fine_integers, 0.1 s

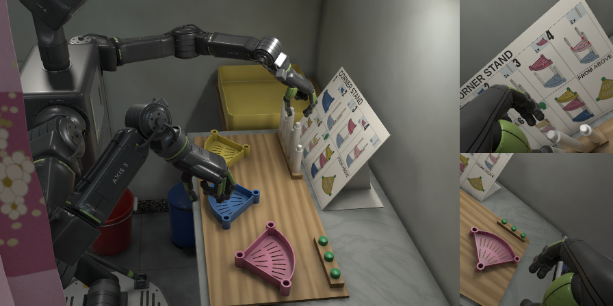R 354 -341 316, 0 0 -100, 100 0 0, 37, tips 15 21 124, 24 72 125, 6 73 125, -10 40 66, -22 39 60. L 668 125 222, 0 0 -100, -100 0 0, 35, tips 15 -22 124, 24 -71 125, 7 -72 125, -10 -40 66, -21 -39 59. Base. Camera 300 -1072 957, 11 80 -59, 99 -12 2
35397,-34064,31586,-22198,-22192,3,3661,1509,2081,12406,2352,7232,12544,647,7253,12506,-958,3997,6634,-2157,3915,5970,66751,12537,22212,22194,-22192,23,3469,1511,-2186,12399,2385,-7140,12517,652,-7171,12485,-969,-4004,6579,-2093,-3929,5920,0,0,0

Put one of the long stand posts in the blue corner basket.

35409,-34069,31583,-22207,-22202,1,3703,1522,2050,12410,2351,7253,12547,651,7252,12488,-964,4072,6570,-2129,3863,5907,66721,12447,20306,22193,-22191,22,3077,1511,-2486,12399,2385,-7040,12517,652,-7071,12485,-972,-4009,6551,-2071,-3929,5920,0,-6,0
